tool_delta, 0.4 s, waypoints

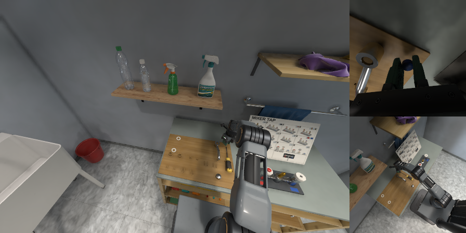R 400 758 531, 0 100 0, 90 0 44, 21. Base. Camera 808, 0 68 74, 100 0 0

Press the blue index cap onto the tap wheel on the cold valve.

R424519450500500515490 B500500499
